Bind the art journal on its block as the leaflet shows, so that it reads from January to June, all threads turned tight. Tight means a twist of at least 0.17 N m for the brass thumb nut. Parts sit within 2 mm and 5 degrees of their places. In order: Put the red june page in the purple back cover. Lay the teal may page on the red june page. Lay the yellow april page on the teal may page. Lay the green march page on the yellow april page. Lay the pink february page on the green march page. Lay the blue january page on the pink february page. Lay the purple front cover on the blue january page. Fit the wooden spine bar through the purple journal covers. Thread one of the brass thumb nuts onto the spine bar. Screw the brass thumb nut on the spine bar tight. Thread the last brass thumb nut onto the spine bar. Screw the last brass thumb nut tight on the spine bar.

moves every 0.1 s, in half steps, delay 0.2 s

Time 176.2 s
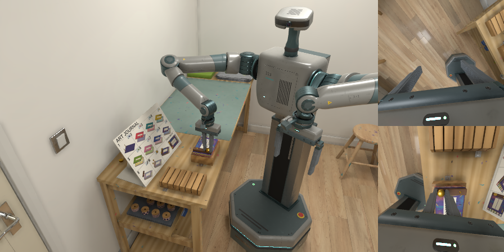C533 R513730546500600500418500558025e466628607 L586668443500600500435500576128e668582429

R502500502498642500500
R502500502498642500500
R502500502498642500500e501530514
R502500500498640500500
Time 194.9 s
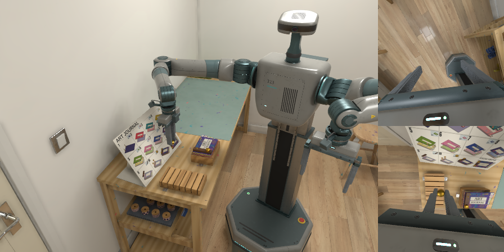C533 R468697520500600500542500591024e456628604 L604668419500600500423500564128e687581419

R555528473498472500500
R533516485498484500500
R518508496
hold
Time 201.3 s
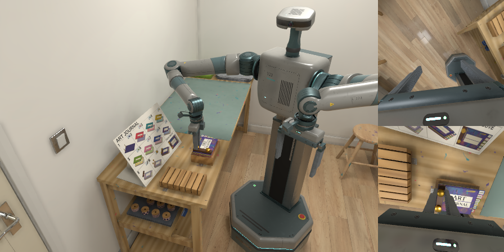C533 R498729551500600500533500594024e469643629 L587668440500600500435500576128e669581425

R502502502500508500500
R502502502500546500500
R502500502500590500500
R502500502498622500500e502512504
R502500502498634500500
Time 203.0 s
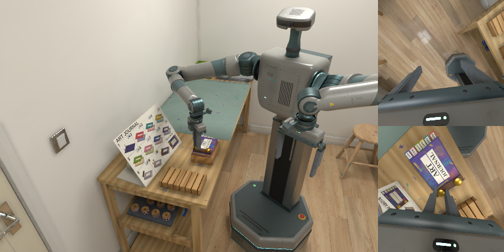C533 R498729552500600500535500406024e471653631 L587668440500600500435500576128e669581426

R500500500498636500500e504514500
R500500500500630500500
R500500500500592500500
R500500502500550500500
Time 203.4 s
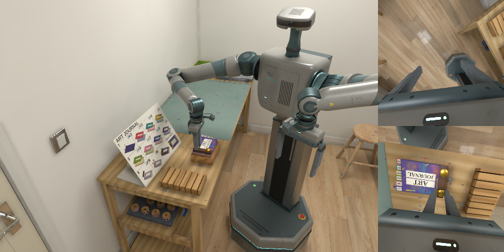C533 R498729551500600500456500410024e472656632 L587668440500600500435500576128e669581426

hold
hold
hold
R500500502500456500510
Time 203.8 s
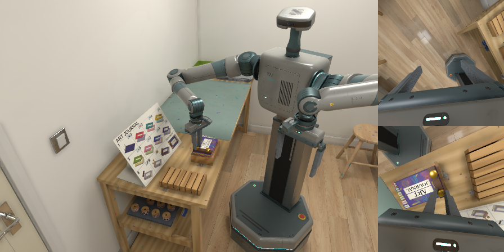C533 R498729551500600500424500435024e472657632 L587668440500600500435500576128e669581426

R500500504500412500509
R500500502500378500500
R502498502500370500500e494480496
R502498502500370500500
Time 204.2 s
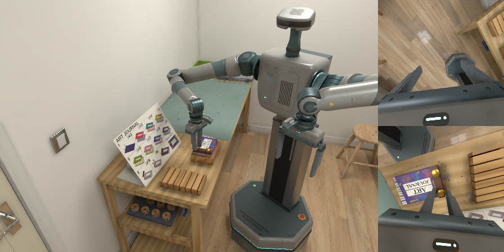C533 R498729551500600500439500421033e472657632 L587668440500600500435500576128e669581426

R502498502500370500500
R502498502500368500500
R500498500500368500500e495482492
R502498500500368500500
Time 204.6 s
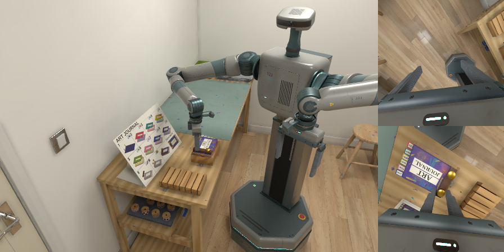C533 R498730551500600500511500401033e471654632 L587668440500600500435500576128e669581425

R502498500500368500500
R502498502498368500500e496480496
R502498502498368500500
R500498502500370500500
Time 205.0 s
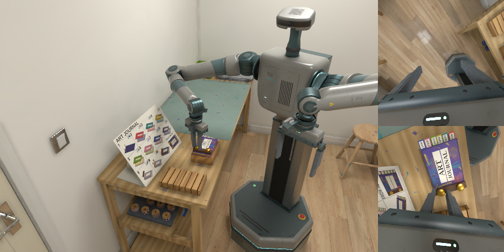C533 R498730551500600500578500437033e470651631 L587668440500600500435500576128e669581425

R502498502500370500500
R500498500500370500500e495480494
R502498500500368500500
R502498500500368500500
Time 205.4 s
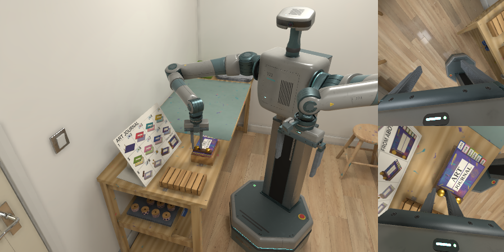C533 R498729551500600500600500510033e470648630 L587668440500600500435500576128e669581425

R502498502500368500500
R502498502500368500500e497482494
R500498502500368500500
R502500502500368500500
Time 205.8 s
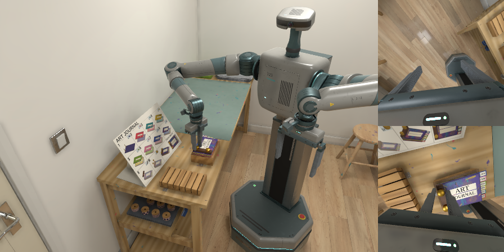C533 R498729551500600500564500577033e469645629 L587668440500600500435500576128e669581426

R502500502500370502500
R502500502500370500500e497484494
R502498500500368500500
R500498500500368500500
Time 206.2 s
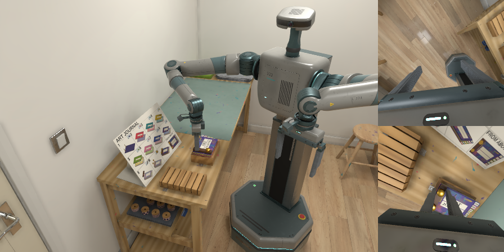C533 R498730552500600500491500600033e469642629 L587668440500600500435500576128e669581425

R502498500500368500500e497482488
R502498502500368502500
R502498500500376502500
R502498502500412502500
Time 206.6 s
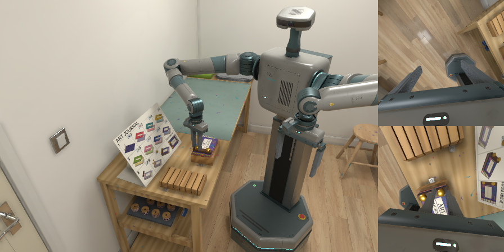C533 R498730551500600500424500565033e468640628 L587668440500600500435500576128e669581426

R500498502500454500500
hold
R502498502500498500482
hold
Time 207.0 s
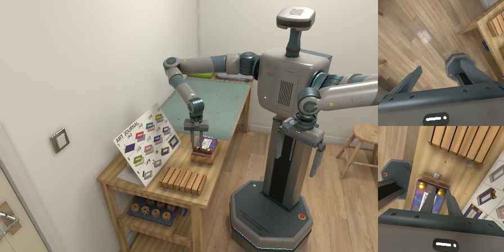C533 R498729551500600499401500513033e468637627 L587668440500600500435500576128e669581426

R502498500
R500498500500500500500
R500498500500508500500
R500498500500546500500e501502494
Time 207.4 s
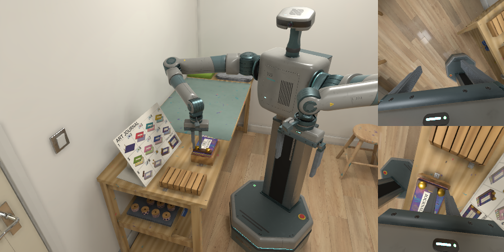C533 R498729551500600500401500512024e468637627 L587668440500600500435500576128e669581426

R502498502500590500500
R502498502500624500500
R502498502500636500500e502518504
R502498502500638500500
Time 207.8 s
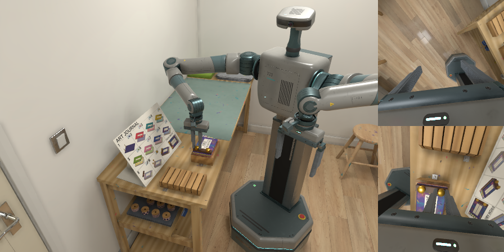C533 R498729551500600500409500542024e468638627 L587668440500600500435500576128e669581425

R500498502500640500500e502516500
R500498502500640500500
R500498502500640500500
R500498502500640500500e502514504
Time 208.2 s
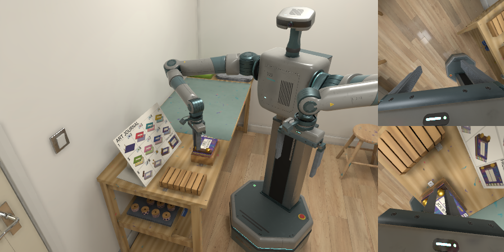C533 R498730551500600500469500595024e468641628 L587668440500600500435500576128e669581426

R500498502498640500500
R500498502498640500500
R500498502500640500500
R500498502500640500500e502514504
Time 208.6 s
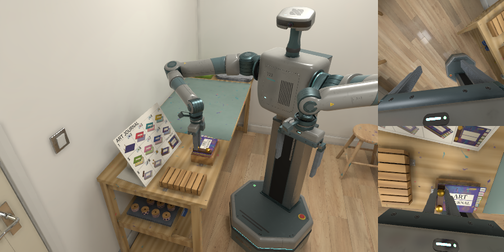C533 R498730551500600500549500587024e469644629 L587668440500600500435500576128e669581426

R500498502500640500500
R502498502500640500500
R502498502500640500500
R502498504500640500500e504516502
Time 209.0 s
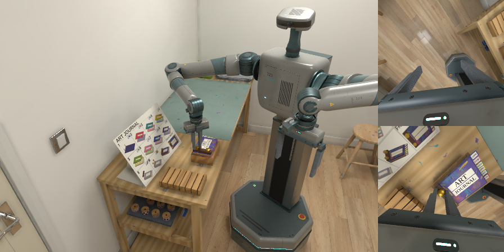C533 R498730551500600500597500523024e469647630 L587668440500600500435500576128e669581426

R502498502500640500500
R502498502500640500500
R502498502500640500500
R502498502500640500500e504518500
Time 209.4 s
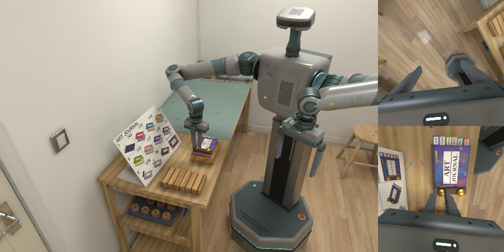C533 R498730551500600500583500444024e470650631 L587668440500600500435500576128e669581426

R502498502500640500500
R502498502500638500500
R502498502500638500500e504518502
R502498500500640500500
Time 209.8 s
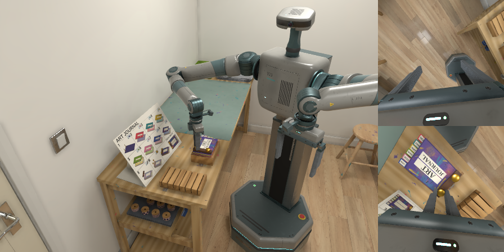C533 R498730551500600500515500401024e471653632 L587668440500600500435500576128e669581425

R502498500500634500500
R502498500498600500500e504512498
R502498502498560500500
R502498502500530500500
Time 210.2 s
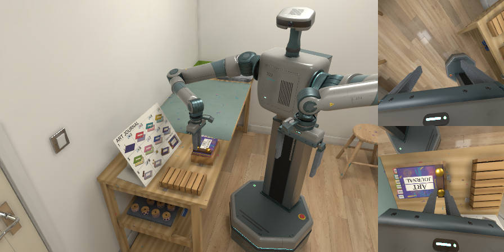C533 R498730551500600500439500421024e472657632 L587668440500600500435500576128e669581426

R500498502500516500500
hold
R500498500500504500500
hold
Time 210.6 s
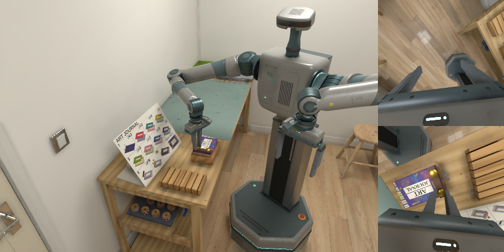C533 R498730551500600500424500435024e472657632 L587668440500600500435500576128e669581426

hold
hold
R502498500500504500500
R502498500500506500500
R502498500500506500500
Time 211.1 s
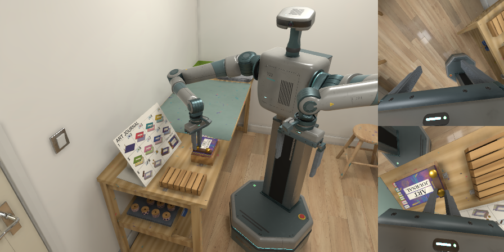C533 R498730551500600500424500436024e472658632 L587668440500600500435500576128e669581425

hold
hold
hold
R502498502500500500510
